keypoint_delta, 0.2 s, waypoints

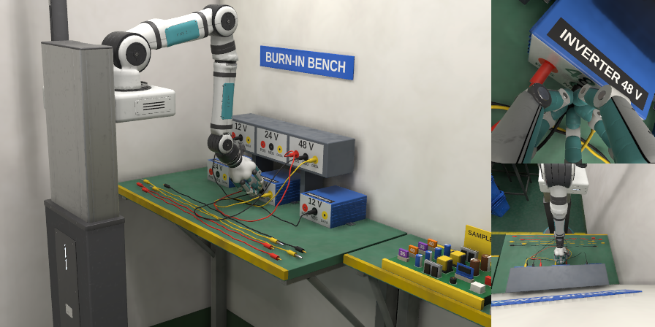R 45 695 2306, 50 76 43, 44 20 -87, 8, tips 0 -11 146, 9 -3 145, 5 9 144, -9 13 148, -14 -5 147. Base. Camera 752, 0 25 97, 100 -1 0

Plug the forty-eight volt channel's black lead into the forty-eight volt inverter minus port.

R508497506506500495498496510t500501499i498500499m500498499r505494496l507503496 B500500500
